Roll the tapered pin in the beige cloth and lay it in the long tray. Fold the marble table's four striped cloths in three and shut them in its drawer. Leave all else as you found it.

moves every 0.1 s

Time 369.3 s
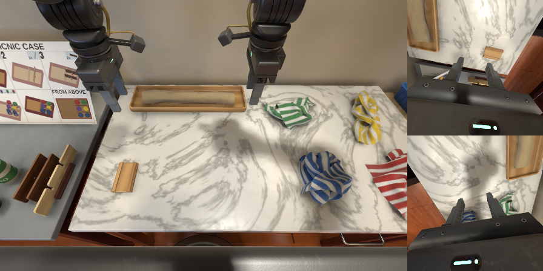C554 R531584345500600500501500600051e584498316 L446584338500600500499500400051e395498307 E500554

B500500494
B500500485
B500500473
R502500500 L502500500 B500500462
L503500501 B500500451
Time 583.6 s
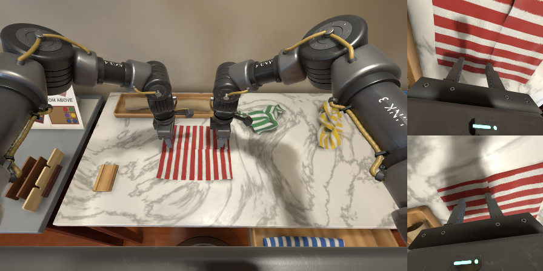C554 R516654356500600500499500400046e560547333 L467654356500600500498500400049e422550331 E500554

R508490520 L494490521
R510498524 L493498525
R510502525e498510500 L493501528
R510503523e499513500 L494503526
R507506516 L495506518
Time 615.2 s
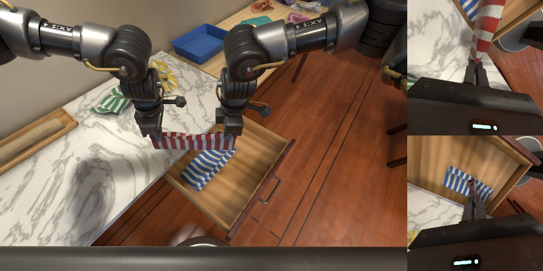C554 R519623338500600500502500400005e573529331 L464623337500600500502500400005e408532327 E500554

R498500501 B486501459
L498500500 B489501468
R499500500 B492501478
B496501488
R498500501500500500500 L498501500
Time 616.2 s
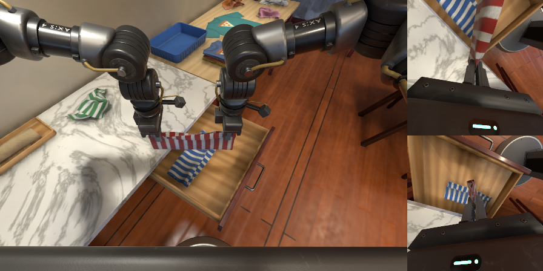C554 R519623338500600500502500400005e574529330 L464624337501600500502500400005e408532327 E500554

hold
hold
B500500500
hold
hold
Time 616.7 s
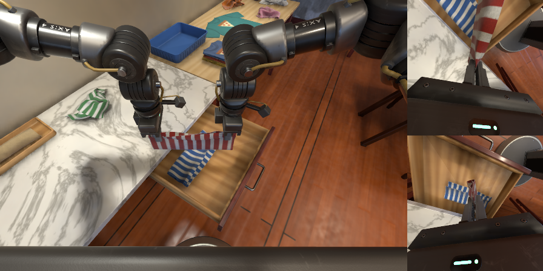C554 R519623338500600500502500400005e574529330 L464624337501600500502500400005e408532327 E500554

hold
hold
hold
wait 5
R501501504500497500500 L502501498500497500500
R503503508501493500500 L505503495501493500500e507496501
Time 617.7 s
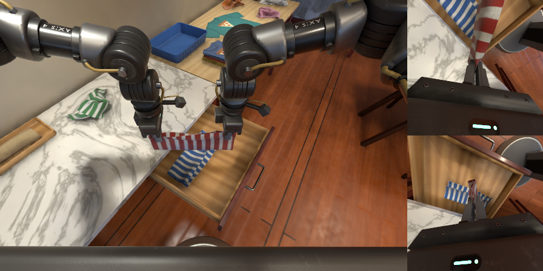C554 R519624339500600500504500400005e574529330 L464624337501600500504500400005e408532327 E500554

R505505513501489500500 L509505492501489500500e512493502
R507506516502485500500 L511505490501486501500e514496503
R507507519502483501500 L513506488501483501500e515502504
R506507520502483501500 L515507488501482500500
R505507520502483501500 L516507488501482500500
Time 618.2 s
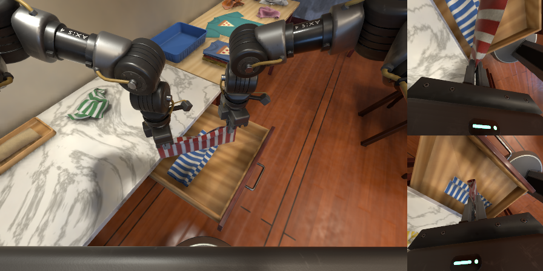C554 R522627349499600502533502406005e575530330 L471627331499600502533502406005e415531329 E500554

R504508520502482500500 L516508488501483501500
R503508519502482500500 L517508489502483501500
R502508519502482501500 L519507490502482501500
R502507519502482501500 L520507490501482500500
R501507518501482501500 L521507491501482501500
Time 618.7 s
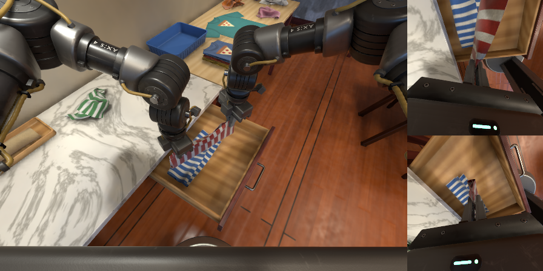C554 R523631359497600504562505421005e574533331 L480631325497600504561505421005e427535331 E500554

R499507517501483501500 L521508491501482501500e533501501
R498508516501482502500 L522508492501482501500e536495499
R498509514502482502500 L521509493501483501500e531499499
R498512512502483501500 L519512494501483501500
R498516509501489501500 L513516496501489500500
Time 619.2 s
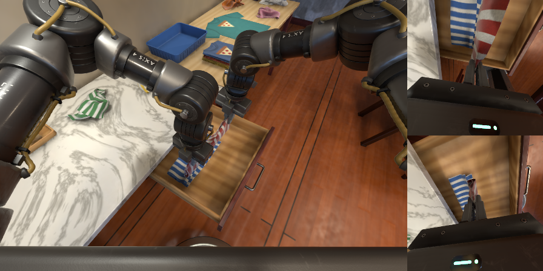C554 R522636366493600504581508443005e571536332 L490636322493600504581508442005e443537331 E500554

R498520506 L507519499501495500500
R498524504500499500500 L502524500
R498527502 L500527500
R499528501501500500500e492518501 L499528500
R499528500 L499528501e498528500
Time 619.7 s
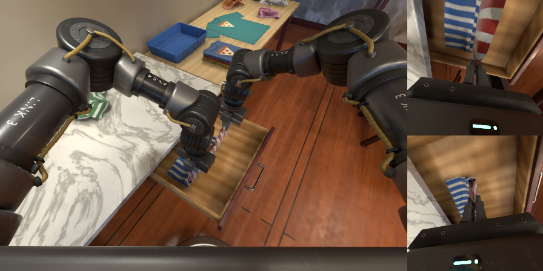C554 R522651368493600504584508446005e567546333 L492651322493600505584509446005e447548332 E500554

R499528500 L499528501e500527499
R499527500e496524500 L498527500
R499524501e497524499 L499524500
R499522500e498522498 L500521500
R499519500e497518498 L500520500
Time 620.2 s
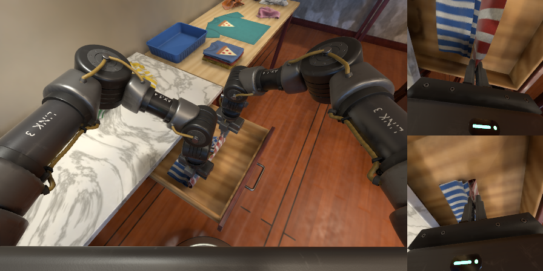C554 R521664368493600504584509446005e565557332 L491663322493600505584509446005e447560331 E500554

R500520499 L500520500
R501519499 L501519499
R503518498 L503517498e502519496
R506516496 L506516496e501522495
R508513495 L507514495e504519495
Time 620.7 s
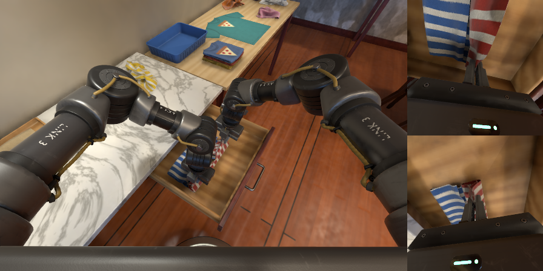C554 R523673367493600505584509446005e564565331 L493673321493600505584508446005e448570329 E500554

R509512494 L508513494
R510512493e512513498 L510511493
R511512493499500499500e512514496 L511511492499499499500
R512511493e510510497 L512511493
R511510493e508505498 L511511493e507514494
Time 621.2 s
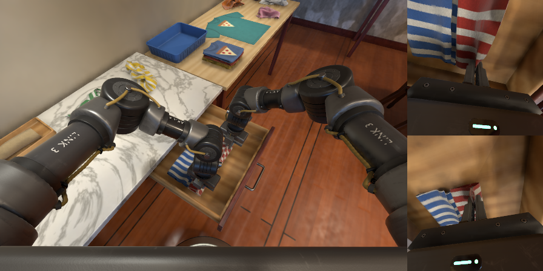C554 R528679364494600504584508446005e569570330 L499679318494600504584507446005e453576326 E500554

R512510492500499499500 L511510492500500499500e507514494
R512509491 L512508491e508512494
R512507491499500499500 L513507492500500499500e508508495
R513506492 L513507492499500499500e508510494
R511506493499500499500 L511506492e506511494
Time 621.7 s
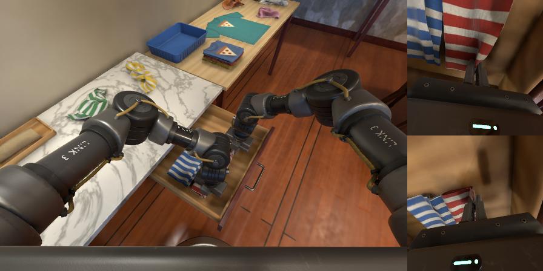C554 R535684359495600503584506446005e574572329 L505684313495600503584506446005e457583323 E500554

R506503495 L506503496500500499500
R502501498
L500500500
hold
hold
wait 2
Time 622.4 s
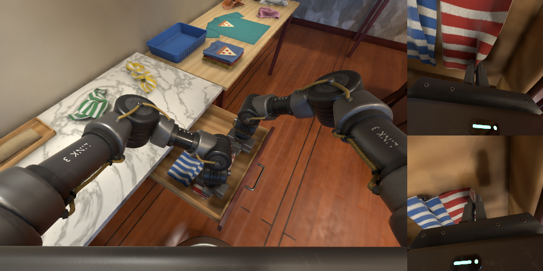C554 R536684359495600503584505446005e575573329 L506684313496600503584505446005e458584322 E500554

hold
R502499499500500500510 L501499499500500500510
R504499498500500499516 L503499498499500500515
R504500498 L505500497
R504500498500500499523 L505500497500500500522
R504500497 L504500497
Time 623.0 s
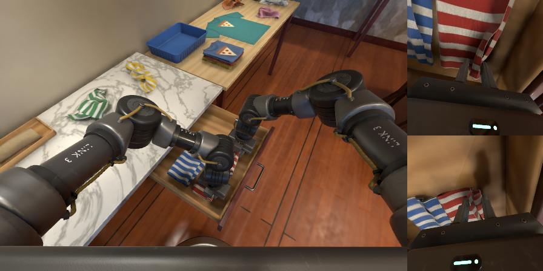C554 R537684358496600503584504446027e576572329 L508684312496600502584505446027e459585322 E500554

R504499497500500500510e507502499 L504500497500500499510
R504499498499500500500e507504498 L504500497
R505500498499500499500e505505498 L503500497
L502500498499500500500
hold
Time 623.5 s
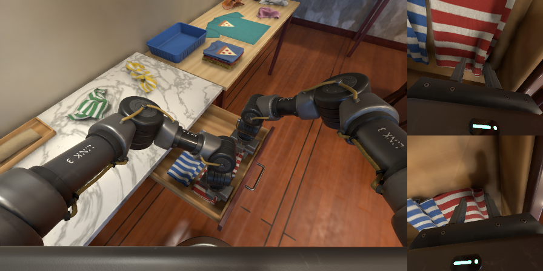C554 R540684357497600502584503446040e579574328 L510684310497600502584504446040e460585321 E500554

hold
hold
hold
R500494499 L500494500
R500488499 L500488500
R500484499 L500484500501500500500
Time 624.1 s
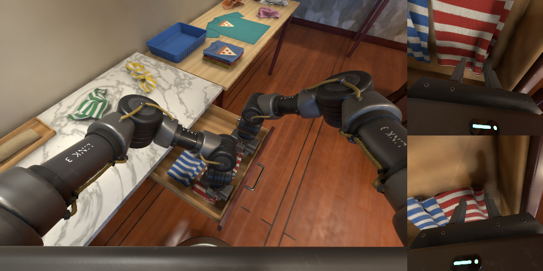C554 R540682357498600502584503446040e580572329 L510682310497600501584504446040e460584322 E500554

R499483500 L500483500
R497482501 L497482502500500499500
R495482503499500499500 L495482503499500498500
R494483504498500498500 L494484504498500498500
R493485504 L494486503498500498500
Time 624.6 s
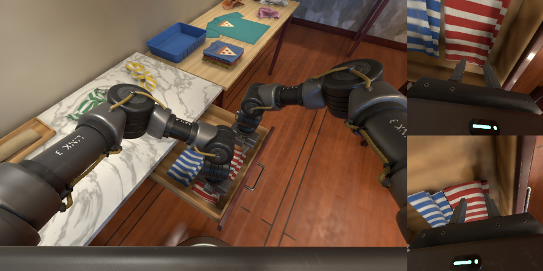C554 R538673357498600501584502446040e579566330 L508673311499600501584502446040e456578325 E500554

R496492502499500499500 L496492502
R499497500
hold
hold
R500494500 L499494500500501500500e500493502
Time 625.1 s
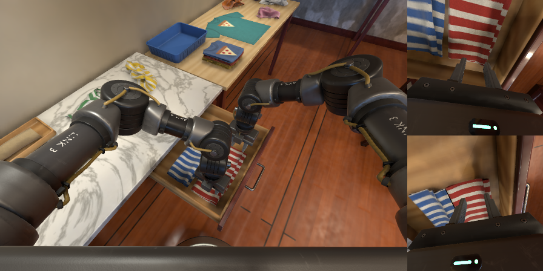C554 R537670358499600500584500446040e578564331 L507671312500600500584500446040e453577326 E500554

R500487501500502500500 L498487500500503500503e499487504
R499479502500503500500 L497478501500504500500e496481506
R499473502500504500504 L496472501500505500503e495477507
R499467502500505500500 L495467502500506500500e497465508
R500464502500506499505 L494465501500507500500e498461507
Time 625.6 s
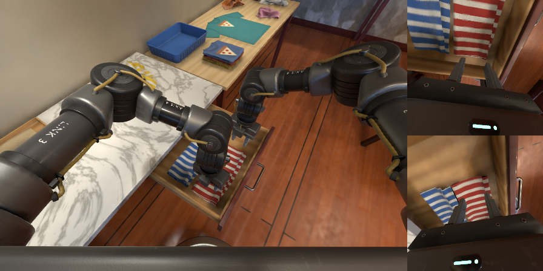C554 R537661359499600500581501442043e581556331 L506661312500600500580500440044e452566329 E500554

R501464501500506499500 L493464502500507500500e494463506
R501466498500506500500 L490465502500508500500e493463505
R503470492500509500500 L483469504500510500503e485462504
R505473486500513500500 L475473505499513501500e478467503
R507476481500516500500 L468476507499515501500e468473503
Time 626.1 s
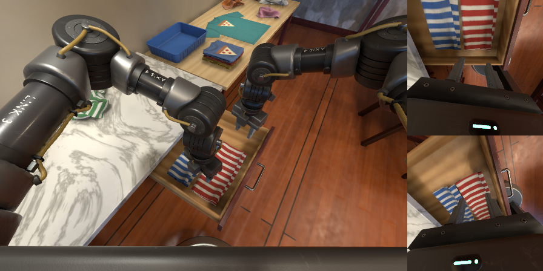C554 R538641356500600501570501429045e586545330 L498641314500600501568500426047e446546332 E500554

R508480476499517500500 L464480507500516500500e464478501
R508479476499517500500e517484494 L463479508500516500500
R509479476499517500500e515476493 L463479508500516500500
R509480475500517500500e513479493 L463480508500516500500
R509480475500517500500e516482492 L463480508500516500500
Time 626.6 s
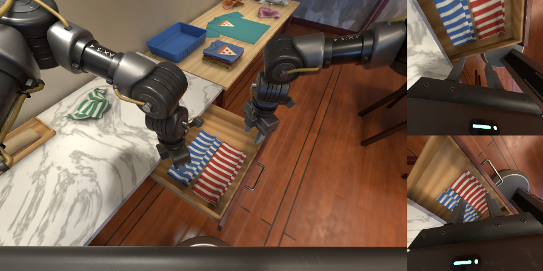C554 R543630344500600501545501411045e595536327 L478630318501600501543500410047e425534331 E500554

R509479476499516500500e512478492 L464480508500516501500
R509480476499517500500e511476491 L464480508500516501500
R509480476499517500500e511480491 L464479508500516501500
R509481476499516500500 L464480507500516500500
R508481479500514500500 L468482507500514500500
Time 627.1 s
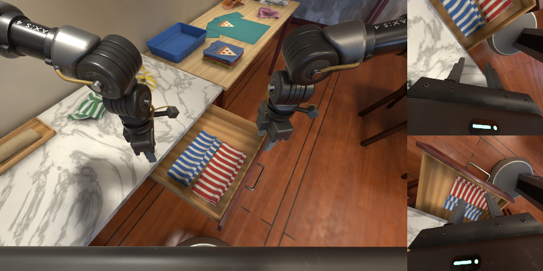C554 R547620331500600501516501401045e602526322 L459620322501600501515501401047e404525324 E500554

R506485482500512500500 L473486505499512501500
R505489487499509500500 L480489505500509501500
R504493491499507500500 L486492504500506500500
R502496495 L493496502500503500500
hold
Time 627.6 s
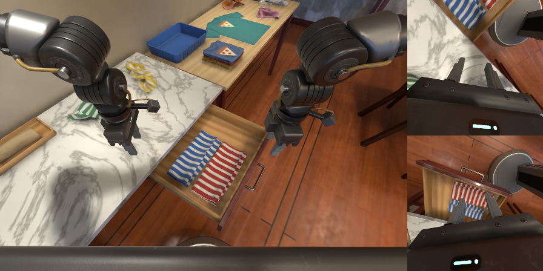C554 R550615325500600501500501400045e606522319 L450614325501600500500500400047e393522318 E500554

hold
L500500500
B500500501
B501500507
B503500517
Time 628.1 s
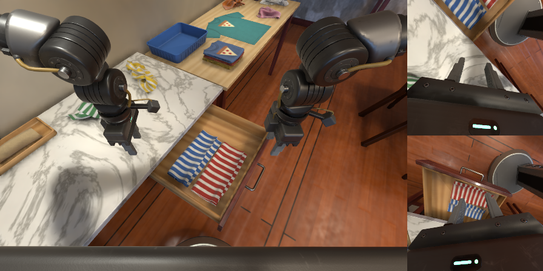C554 R550615325500600501500501400045e605522320 L449614324500600500500500400047e393522319 E500554

B505500530
B506500543
R498500501 L498501500 B508500554
B510501562
L498500499 B511501569
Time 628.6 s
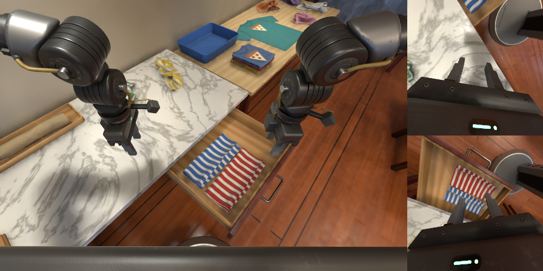C554 R550615325500600500501500400045e605523320 L449615324500600500500500400047e393522319 E500554

R499500501 B511501574
B512501577
B512501577
B512501577
B511501573
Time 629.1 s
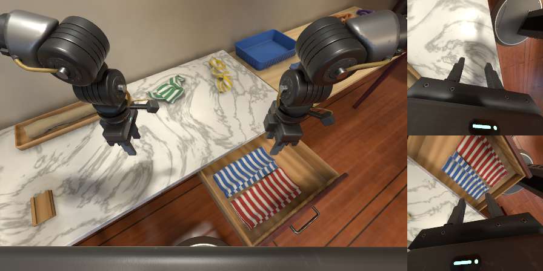C554 R549615325500600500501500400045e605523319 L449615324500600500500500400047e393522318 E500554

B510501566
B509501557
B507501548
B506500538
R501500499 L501499500 B504500525
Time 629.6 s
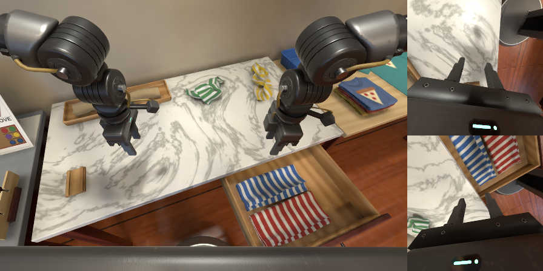C554 R549615325500600500501500400045e606523320 L449615324500600500500500400047e393522318 E500554

R502500499 L502499500 B502500512
B505500502
B517500494
R501500500 B533500488
B546499482
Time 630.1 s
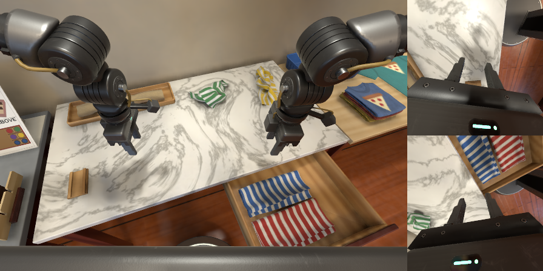C553 R550614326500600501501501400045e606523324 L450614325500600501500501400047e394522324 E500554

R500503507 B554499479
L501502504 B558499478
B556499479
B549499481
B538499486
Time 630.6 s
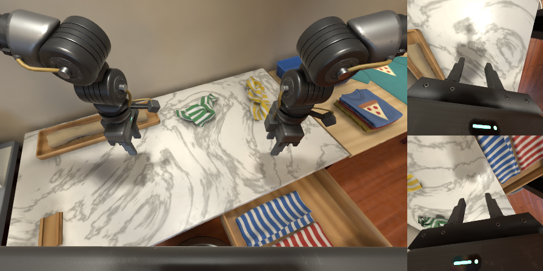C554 R550615324500600500501500400045e606522318 L450615324500600500500500400047e393522318 E500554

B524500492
hold
hold
hold
hold
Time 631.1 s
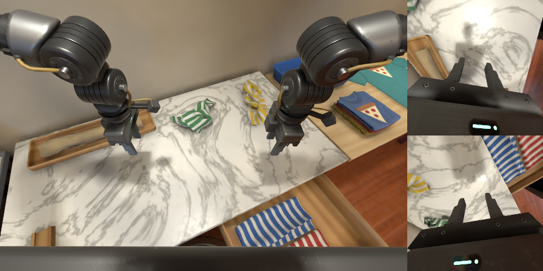C554 R550615325500600500501500400045e606523320 L450615325500600500500500400047e394522319 E500554

hold
hold
hold
hold
R496500502501502501500 L501500503500498499500
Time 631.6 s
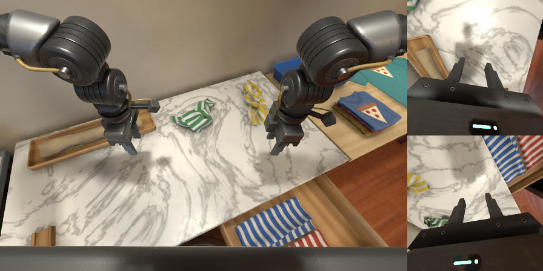C554 R550615325500600500501500400045e606523319 L450615324500600500500500400047e393522318 E500554

R492502509501505501500 L503502510501497499497
R486505517501508502500 L504505518501495498500
R482506521501510503500 L506506524501493497500
R477507525502513503500 L507507528501491496500
R474507528502515504500 L509508531502490496500
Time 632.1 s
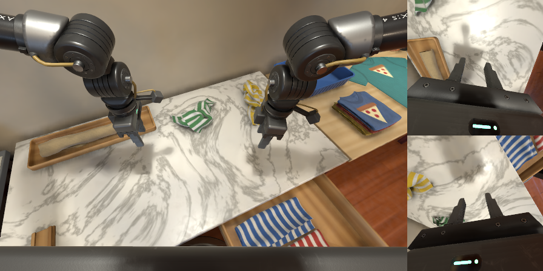C554 R542617333496600503485502401045e600526323 L452617334504600501511501401044e394526320 E500554

R472508531503516504500 L509508534502489496500
R472509532503516504500 L509509535502489495496
R472509531503516505500 L509510535502489495500e506510505
R472510529503516505500 L509512535502490495500
R472512527503514505500e477511508 L510514535502492496500
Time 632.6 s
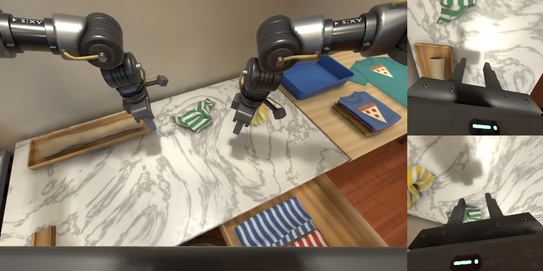C554 R527622349490599509457504410045e589532328 L457622352512599506530502405040e397532323 E500554

R472515526502511504500 L510519535502493496500
R472517524502510504500 L510522536502494496500
R471518524502510505500 L510523536502494496500
R472517523502510505500 L510523536501494496500
R473516523502510504500 L510522535501495496500
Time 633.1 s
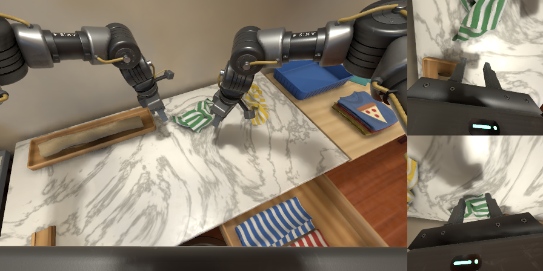C554 R512630362485598514440502420045e576541332 L462633371518598509541501409040e406543327 E500554

R475514520502509504500 L510520531502495496500
R479513517502507504500 L508517526502496497500
R484509513501506503500 L506513520501497498500
R490506508501504502500 L504508513501498498500e510505502
R495503504501502501500 L503503507
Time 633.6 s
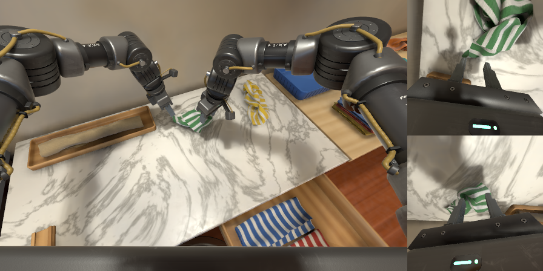C554 R502636370482597518430500428045e567548333 L466641384523597512547500412040e415550330 E500554

hold
hold
hold
R499500500500501500500 L499501500501503501500
R498501500 L499501501502508503500
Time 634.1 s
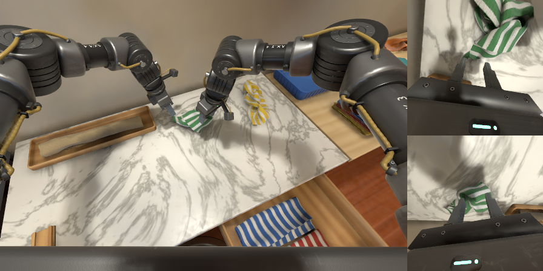C554 R502637371482597518429500429045e566549333 L466642385523597512546501411040e415550330 E500554

R497502499500502499500 L499501501503512504500
R497502499499503499500 L498500501503515504497
R497502499499503500500 L497501501503516505500
R497502499499503500500 L497501501503516505500
R497502498500503499500 L498502501504516505500
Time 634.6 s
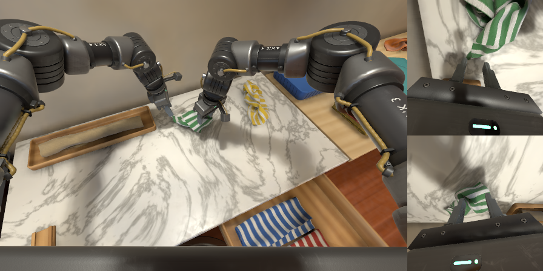C554 R500638371483597518427500432045e563550333 L465642385519597512524508403037e419548331 E500554

R497502498500504499500 L497501501504516505500
R496502499499504500500 L497501501504516505500
R496502499499503500500 L497501501503517505500
R497502499499503499500 L498501502503517505497
R497503499500503499500 L498501502504516505500
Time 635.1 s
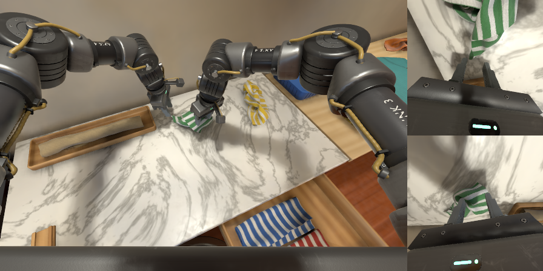C554 R498639370485597518422500437045e560551333 L463643386513598514489515402035e422546331 E500554

R496503499500503499500 L498501501504516505500
R496502499499503500500 L497501501504516505500
R496501499499503500500 L497501502504516505500
R497502499500503499500 L498501501503516505500e500500501
R497503499500503499500 L499501501503516505500
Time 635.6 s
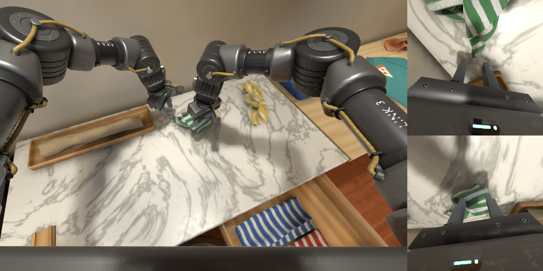C554 R496641369488598518419500442045e556552332 L462644387509598517459519411034e423545332 E500554

R497503499499503500500 L498502502503515504500e498505500
R497506500499503500500 L499505502502511503500
R498509501e493505500 L499508502501506502500
R498513502e493505499 L500511502
R498516503 L501513502
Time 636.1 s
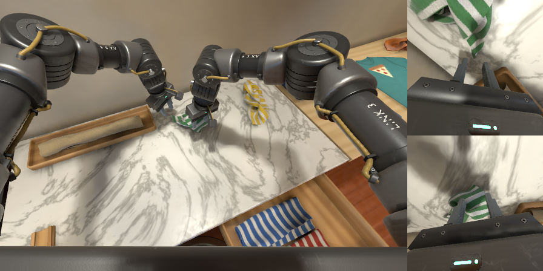C554 R495645370489598517416500445045e553554332 L461647388507598519444520420034e424548332 E500554

R498517502 L501514503
R499516503 L501514503
R498516503 L501514502
R498516502 L502513503501500500500
R498515502 L501513502
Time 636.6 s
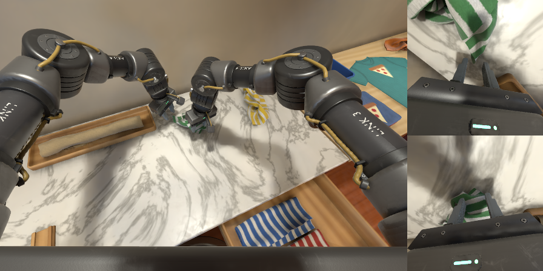C554 R494653371489598517417500445045e550560331 L462654390507598519444520420034e427554332 E500554

R499513503 L501511502
R499508502 L500507501
hold
hold
L500499500
hold
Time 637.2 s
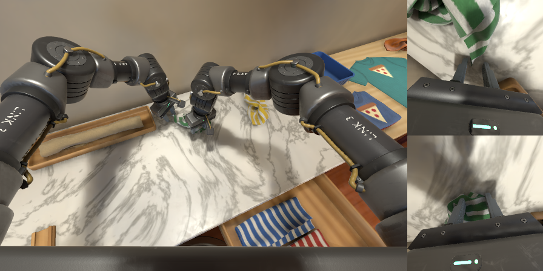C554 R494657372489598517417500445045e548563330 L462658390507598520444520420034e428557332 E500554

hold
hold
R500501500 L500501500
R500502500 L500502500
R500503500 L501503500
R499503500 L501503500
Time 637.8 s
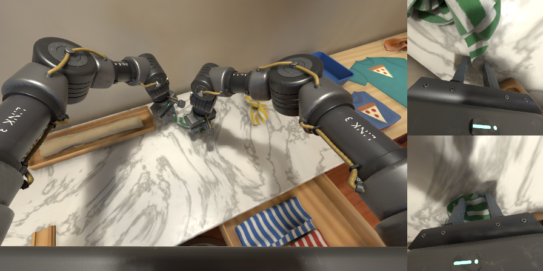C554 R494658372489598517417500445045e548564330 L462658391507598520444520420034e429557332 E500554

R499503501
hold
R500502500
L501502500
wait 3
R500501500
hold
hold
R500501500500500500496 L501501500500500500496
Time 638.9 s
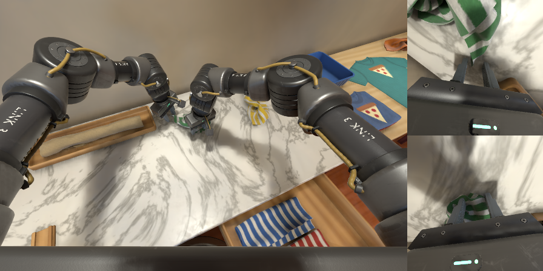C554 R493658372489598518416500445045e548564330 L462658391507598519444520420034e429557332 E500554

hold
hold
L500501500
R500502500
hold
R500501500 L500502501
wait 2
L500501500
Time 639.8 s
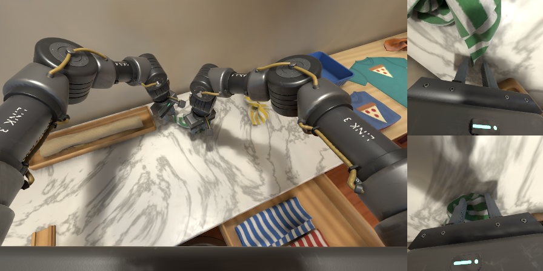C554 R493658372489598518417501445042e547564330 L462658390507598519444520420030e429557332 E500554

hold
R500502500
L500502501
hold
hold
R500501501 L500501500
